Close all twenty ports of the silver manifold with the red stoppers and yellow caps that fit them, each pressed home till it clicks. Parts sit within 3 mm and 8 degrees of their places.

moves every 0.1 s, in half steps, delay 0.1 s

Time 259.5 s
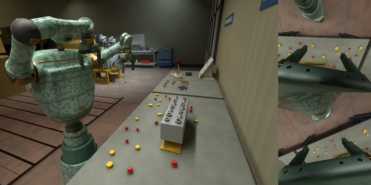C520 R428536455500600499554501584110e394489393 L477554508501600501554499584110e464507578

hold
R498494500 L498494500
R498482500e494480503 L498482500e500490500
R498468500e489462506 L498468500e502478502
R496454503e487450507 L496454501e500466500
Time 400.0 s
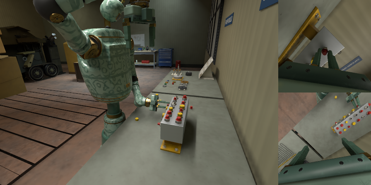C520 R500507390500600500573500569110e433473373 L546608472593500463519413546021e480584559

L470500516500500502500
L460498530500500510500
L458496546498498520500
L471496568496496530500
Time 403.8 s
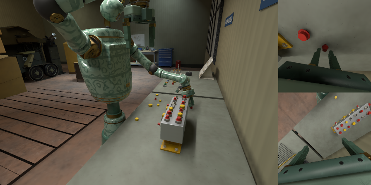C520 R500507390500600500573500569110e433473373 L599629508525591468579500561027e526562563

hold
L500504502
L500500502
L500498500500500500473
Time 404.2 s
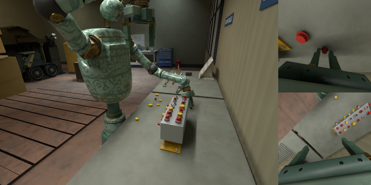C520 R500507390500600500573500569110e433473373 L599631508525591468579500561027e525562562

hold
hold
hold
L498492500
L498476500
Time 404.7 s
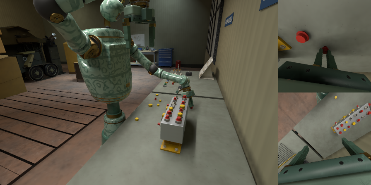C520 R500507390500600500573500569110e433473373 L599631508525591468579500561014e526562562

L494462504502502492500
L482450508502508482500
L462446512504514474500
L444446516504516470500
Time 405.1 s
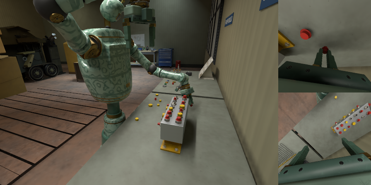C520 R500507390500600500573500569110e433473373 L597624509530590468580494560014e523563569

L432454513504516468500
L424462509504518468500
L420470505506518466500
L418476501506516466500
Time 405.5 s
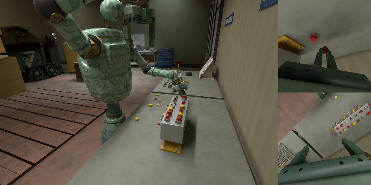C520 R500507390500600500573500569110e433473373 L584614511546582466583474549014e513566585

L418480497504516466500
L416484489504518466500
L418488483506518466500
L418492477506516466500
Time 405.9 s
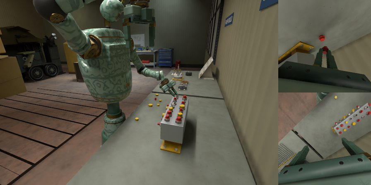C520 R500507390500600500573500569110e433473373 L567609511560570462579452538014e499568595

L420494469504516466500
L424496461504516464500
L428496453506516464500
L434498446506518466500
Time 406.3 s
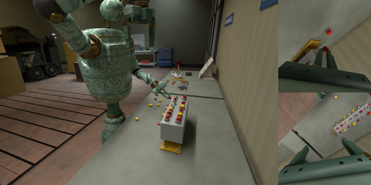C520 R500507390500600500573500569110e433473373 L550607504571555457569433526014e485572596

L442500438504518466500e466520470
L448500434504518466500e476520464
L455502430504516466500e482522458
L461502426504516468500
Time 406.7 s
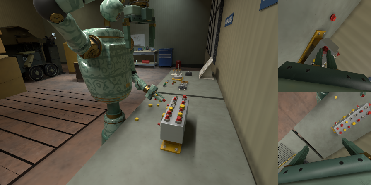C520 R500507390500600500573500569110e433473373 L538607492577539449552416516014e477577589

L465502422504518468500
L467502422506518466500
L471502422506518466500
L473504422504518468500
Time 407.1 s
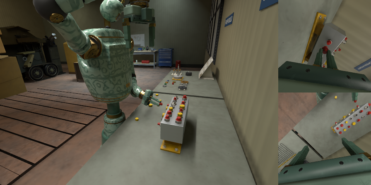C520 R500507390500600500573500569110e433473373 L529607475577521440532405507014e475581578

L479504426504516468500
L487504428504516470500
L496502440504514476500
L508502458504510482500
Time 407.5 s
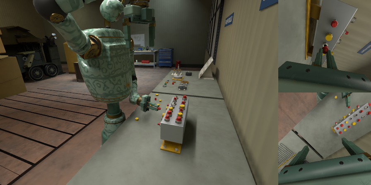C520 R500507390500600500573500569110e433473373 L524608459573505432509400502014e479583565

L512502478502506488500
L508500492
hold
hold
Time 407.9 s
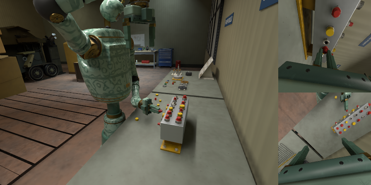C520 R500507390500600500572500569110e433473373 L526609453569499428500400500014e483583560

hold
hold
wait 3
L508498496
L524498488
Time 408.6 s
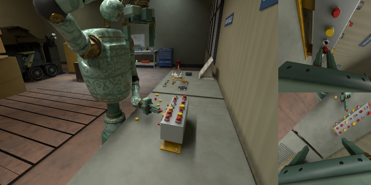C520 R500507390500600500573500569110e433473373 L526608453570500428500400500014e483583560

L534498482
L536500484
L532500488
L528498490
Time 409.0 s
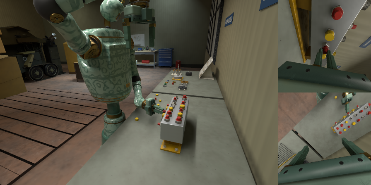C520 R500507390500600500573500569110e433473373 L533608450570500428500400500014e487583557

L522498490
L524498490
L526498490
L526498490
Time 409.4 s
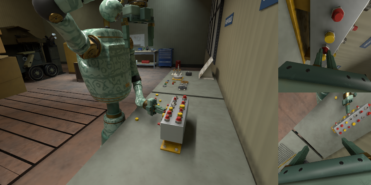C520 R499507391500600500573500569110e433473373 L534608450569500428500400500014e489582556

L524498490
hold
hold
hold
L506500498
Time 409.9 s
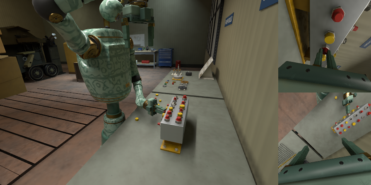C520 R499507391500600500573500569110e433473373 L534608449569499428500400500014e489582555

L508498498
L506498498
L506498498500498500510
hold
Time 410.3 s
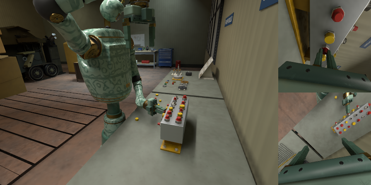C520 R500507390500600500573500569110e434473373 L534608449569500428500400500014e489583556

L502498498
hold
L496500502500500500506
L482500508
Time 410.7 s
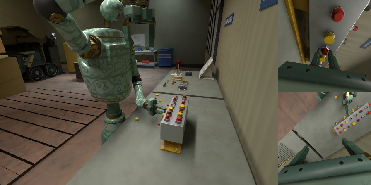C520 R500507390500600500573500569110e434473373 L535608449570500428500400500024e488583555

L470500516502500502500
L464500528506502510500
L468502542512504520500
L480500556514504528500
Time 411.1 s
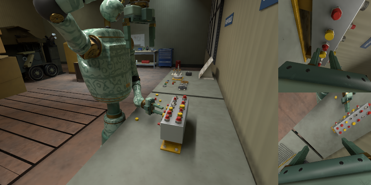C520 R500507390500600500573500569110e433473373 L530608452569503428503400498030e485583560

L492498564516506532500
L499498568518506534500
L503500568518506534500
L505502568518506534500
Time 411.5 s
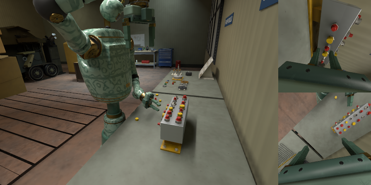C520 R500507390500600500573500569110e433473373 L528608465564527428525404486030e483581575

L505502568520506532500
L506502568520506534500e568454560
L507504568520506534500
L507506568520506534500
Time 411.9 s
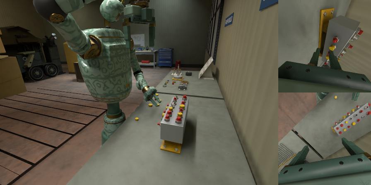C520 R500507390500600500573500569110e433473373 L529609480551551431546416472030e494573589

L507506570520506534500
L507506570520504534500
L509508568520504534500
L509512568520506536500
